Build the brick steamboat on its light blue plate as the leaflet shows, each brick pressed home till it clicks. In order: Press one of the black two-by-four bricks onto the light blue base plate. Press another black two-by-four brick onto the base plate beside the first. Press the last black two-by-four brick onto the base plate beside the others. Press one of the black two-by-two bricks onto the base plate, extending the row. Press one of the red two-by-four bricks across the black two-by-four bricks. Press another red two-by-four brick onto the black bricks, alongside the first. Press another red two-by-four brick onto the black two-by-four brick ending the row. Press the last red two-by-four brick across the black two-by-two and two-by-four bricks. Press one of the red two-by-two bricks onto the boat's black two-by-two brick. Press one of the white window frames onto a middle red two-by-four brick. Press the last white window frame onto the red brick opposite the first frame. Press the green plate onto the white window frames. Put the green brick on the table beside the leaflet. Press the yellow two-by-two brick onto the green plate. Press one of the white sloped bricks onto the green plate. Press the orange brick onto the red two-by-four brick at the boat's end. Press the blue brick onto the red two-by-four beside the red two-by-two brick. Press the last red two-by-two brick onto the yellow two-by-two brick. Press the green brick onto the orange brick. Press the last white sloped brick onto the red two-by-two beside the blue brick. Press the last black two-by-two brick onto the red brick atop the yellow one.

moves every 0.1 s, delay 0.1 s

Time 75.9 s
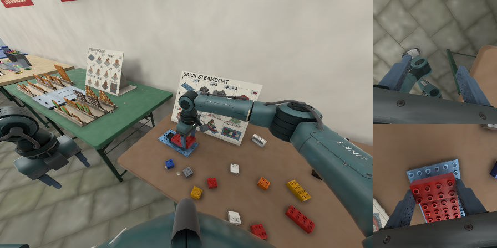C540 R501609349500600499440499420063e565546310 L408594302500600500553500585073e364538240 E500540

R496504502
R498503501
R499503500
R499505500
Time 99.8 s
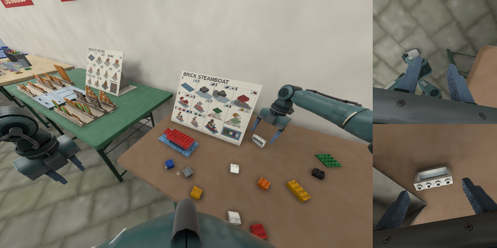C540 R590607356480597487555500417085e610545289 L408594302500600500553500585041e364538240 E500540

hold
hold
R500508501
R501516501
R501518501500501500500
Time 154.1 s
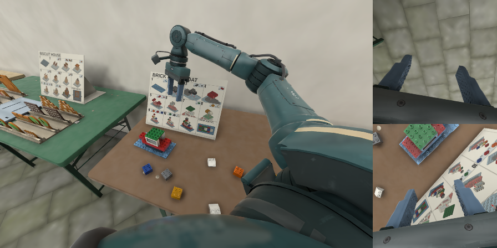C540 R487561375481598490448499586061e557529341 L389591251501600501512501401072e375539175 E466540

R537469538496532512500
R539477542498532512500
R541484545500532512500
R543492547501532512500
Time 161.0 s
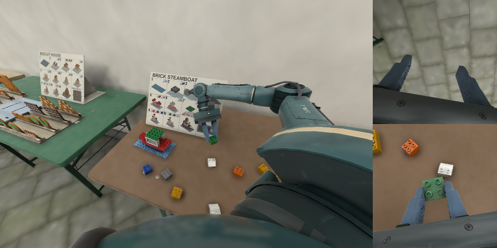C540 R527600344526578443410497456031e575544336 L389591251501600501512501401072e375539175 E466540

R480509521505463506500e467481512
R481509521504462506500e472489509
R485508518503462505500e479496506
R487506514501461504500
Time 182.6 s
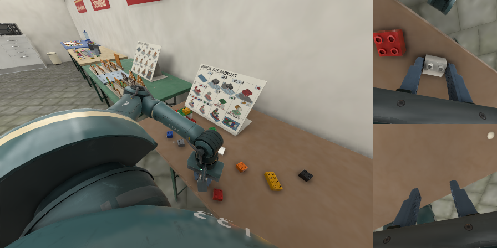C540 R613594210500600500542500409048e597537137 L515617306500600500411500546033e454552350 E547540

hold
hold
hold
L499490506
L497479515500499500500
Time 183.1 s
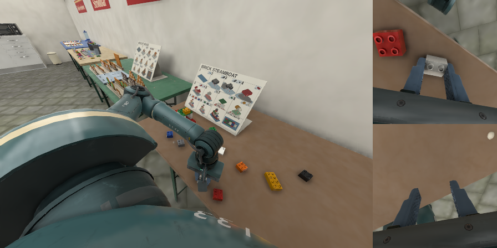C540 R613594210500600500542500409048e597537137 L514617306500600500411500546031e454552350 E547540

L493476531500496500500
L490477546500491500500
L488477554500484500500
L488477555500479501500
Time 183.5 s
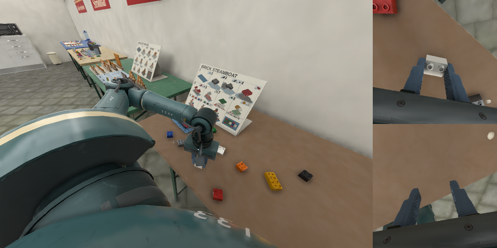C540 R613594211500600500542500409048e597537137 L512606322501600499407501538031e443546349 E547540

L488477556500477501500
L488477556500477500500
L488477556501476500500
L488477555501476500500
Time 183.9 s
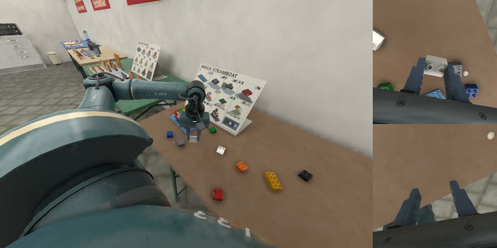C540 R613594211500600500542500409048e597537137 L507596346501600499400501504031e431541345 E547540

L488477555500476500500e498493500
L488477556500476500500e503493502
L488477556501476500500e508494504
L488478556501477500500e512496506
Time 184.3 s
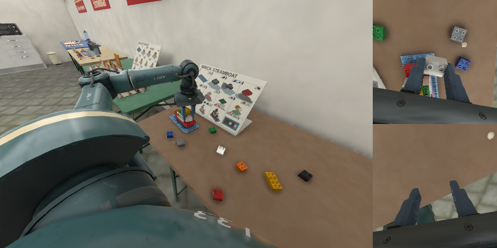C540 R613594211500600500542500409048e597537137 L502586370501600499405500468031e430538345 E547540

L488479556501481500500e517495506
L490484554501486501500
L492506544500492501500
L494528532501497500500
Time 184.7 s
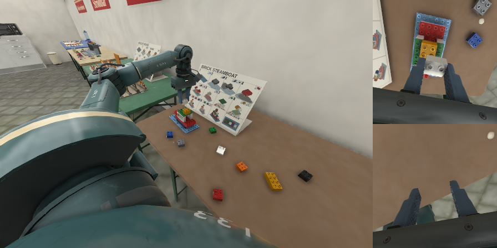C540 R613594210500600500542500409048e597537137 L497579394501600499417500445031e437536348 E547540

L497535517
L499529506
L500517500
hold
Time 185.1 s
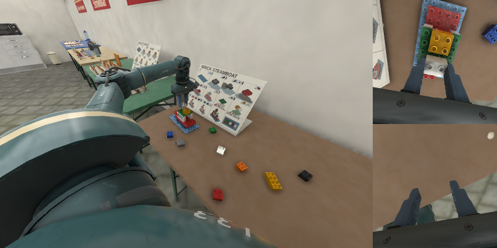C540 R613594210500600500542500409048e597537137 L496591400501600500417501444031e440539349 E547540

hold
hold
L502503498
L503505496
L502505497
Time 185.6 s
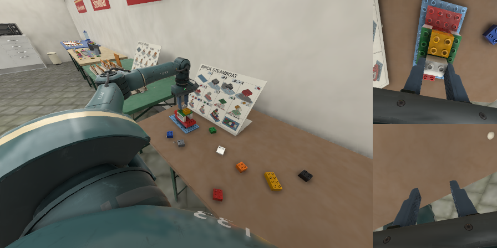C540 R613594211500600500542500409048e597537137 L496592400501600500417501444031e439540349 E547540

L501503499
L500503500
L500504500
L500509500
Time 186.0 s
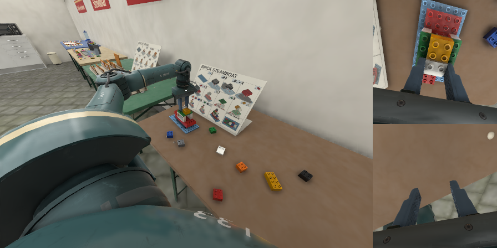C540 R613594211500600500542500409048e597537137 L497594399501600500417501444031e439540349 E547540

L500513500
L500513500
hold
hold
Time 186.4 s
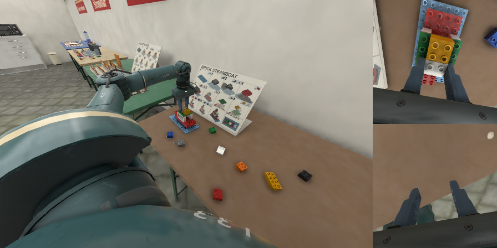C540 R613594211500600500542500409048e597537138 L497595400501600501417501444031e439541349 E547540

L500507500
L500503500499500500510
L500502500
L500500500500500500500
hold
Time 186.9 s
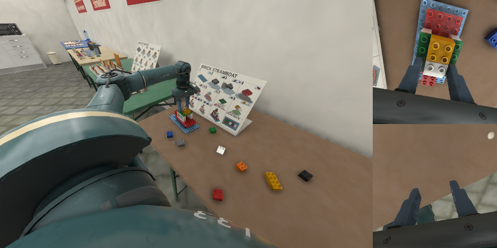C540 R613594210500600500542500409048e597537137 L497595399501600500417501444041e439541348 E547540

hold
L500500500
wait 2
L501486499
L504472495500500500512
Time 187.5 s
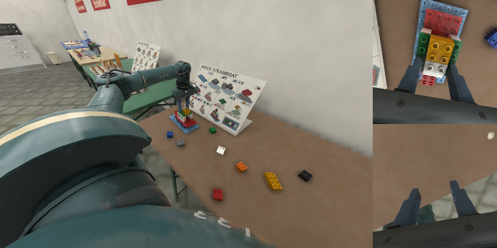C540 R613594211500600500542500409048e597537137 L497595399501600500417501444041e439541349 E547540

L516473479500503500500
L529484463500508501500
L537499454500519501500
L540511450500531500500e509501503
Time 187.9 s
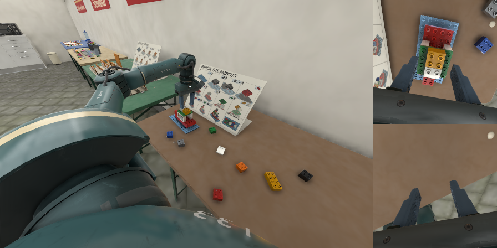C540 R613594211500600500542500409048e597537137 L503586390501600500414501448053e440539349 E547540

L539517449499538500500e514502504
L539517450499540500500e519503505
L539517451499540500500
L539517450499540500500
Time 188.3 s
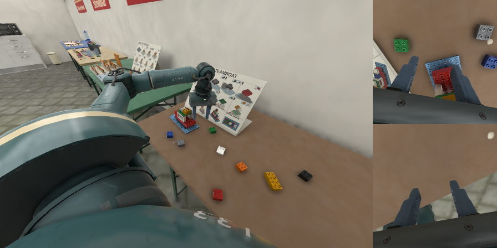C540 R613594211500600500542500409048e597537137 L520591369500600500400500497053e446540350 E547540

L540518450500541500500
L539518451500541500500
L539517451499540500500
L539517450499539499500
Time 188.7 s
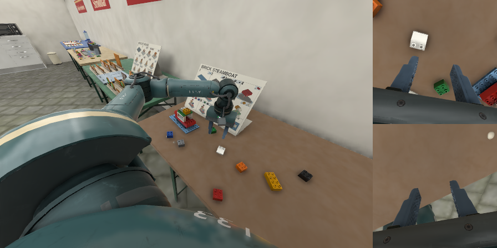C540 R613594211500600500542500409048e597537137 L536599347500600500417499555053e461543352 E547540

L539516451500532499500
L537517453500524500500
L527519465500513500500e537507491
L516519480
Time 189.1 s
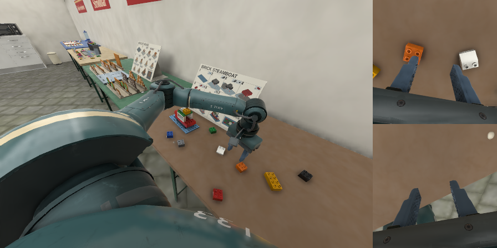C540 R613594211500600500542500409048e597537137 L552606325500600500452500588053e481548350 E547540

L506511492500500499500
L502504497
hold
hold
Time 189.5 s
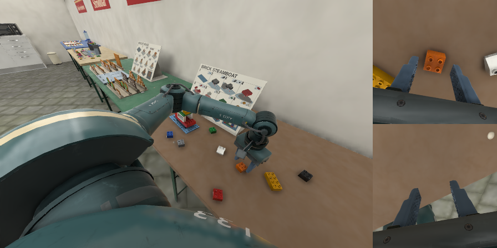C540 R613594211500600500542500409048e597537137 L557611320500600500456500590053e487550348 E547540

hold
hold
L500500501
hold
L499500501
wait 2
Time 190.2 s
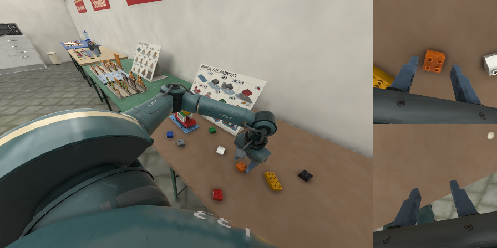C540 R613594211500600500542500409048e597537137 L556611320500600500456500590053e486550348 E547540

hold
L500511500500501500500
L500520499500502500468
L500516499
hold
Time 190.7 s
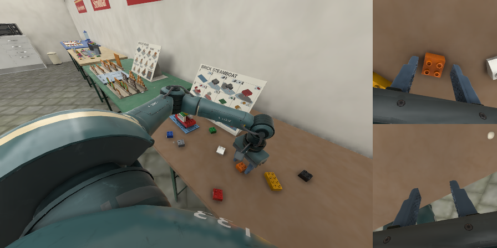C540 R613594210500600500542500409048e597537137 L556616320500600500457500590051e486552348 E547540

hold
hold
hold
hold
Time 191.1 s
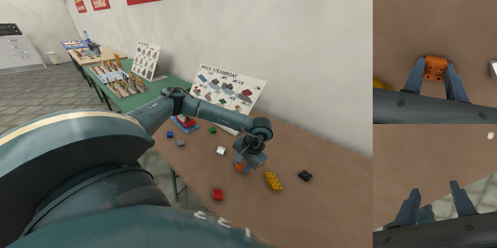C540 R613594211500600500542500409048e597537137 L556617320500600500457500590031e486553348 E547540

hold
L498488503
L493476509500501500500
L481476525500506500500
L469483539499513501500
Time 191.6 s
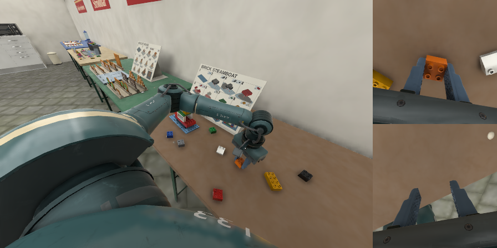C540 R613594211500600500542500409048e597537137 L554610323501600500459500591031e484550349 E547540

L463488546499523501500
L462491547500533500500
L463492546500537500500
L463493547500539500500
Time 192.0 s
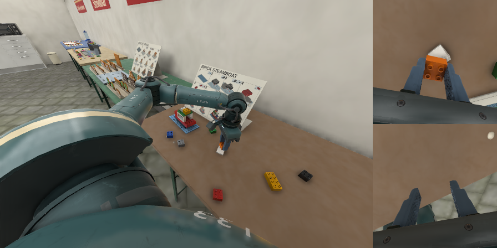C540 R613594211500600500542500409048e597537137 L539606343500600500496500600031e466546352 E547540

L463493547500539500500
L462493547500539500500
L463492546500539500500
L463493547500538500500
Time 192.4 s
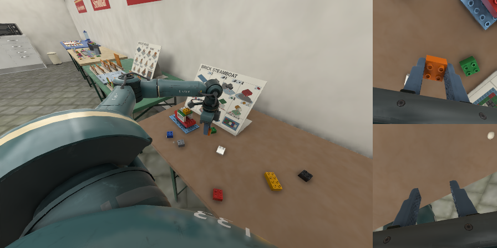C540 R613594211500600500542500409048e597537137 L523602363501600499550500586031e450543351 E547540

L463493547500532500500e479492495
L465494544500524500500
L475502532501514500500
L485511518501506500500
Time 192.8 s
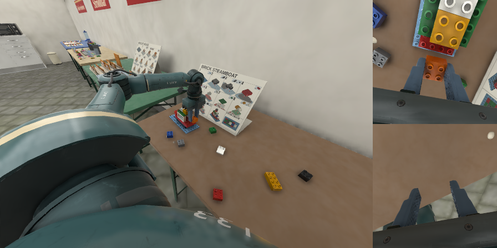C540 R613594211500600500542500409048e597537137 L508600383501600499581500558031e441540349 E547540

L493510508
hold
hold
hold
hold
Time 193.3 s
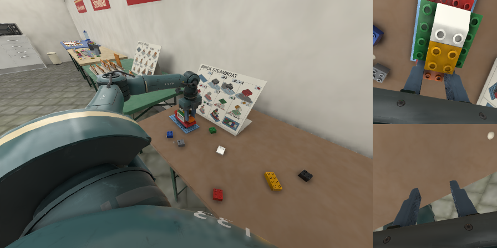C540 R613594211500600500542500409048e597537137 L505603386501600500583499556031e439541349 E547540

hold
L501500499
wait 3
L499502502
L498504503
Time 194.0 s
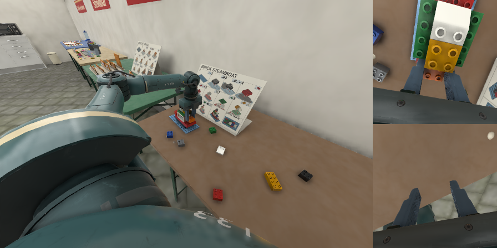C540 R613594211500600500542500409048e597537137 L506603386501600500583499556031e439541349 E547540

L498504503
L499503501
L500503500
L500505500
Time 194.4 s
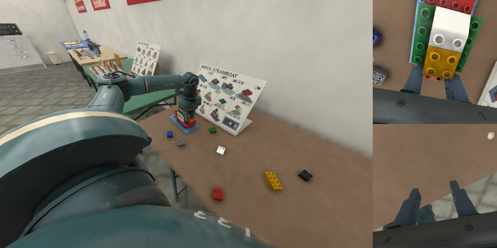C540 R613594211500600500542500409048e597537137 L505604387501600500583499556031e439541349 E547540

L500509501
L500513501
L500514501
hold
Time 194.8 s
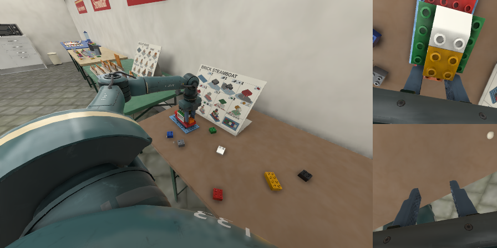C540 R613594211500600500542500409048e597537138 L505605387501600500583499556031e440542349 E547540

hold
L500506500
L500500500
L500498500
hold
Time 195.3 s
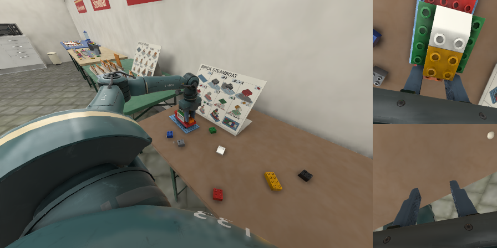C540 R613594210500600500542500409048e597537137 L505605387501600500583499556031e439542349 E547540

hold
hold
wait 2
L499500501
hold
